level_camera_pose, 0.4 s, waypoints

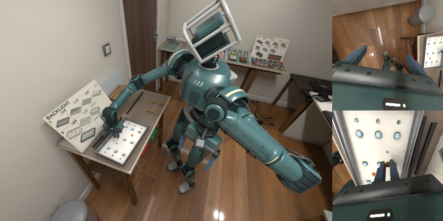R -278 808 587, 0 100 0, -99 0 12, 13. L 130 498 284, -16 97 -19, -75 1 66, 110. Base. Camera 884, 4 69 72, 100 -5 0
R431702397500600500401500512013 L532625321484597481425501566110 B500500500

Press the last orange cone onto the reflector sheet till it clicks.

R430706393500600500401500512000 L532625321485597482425500566110
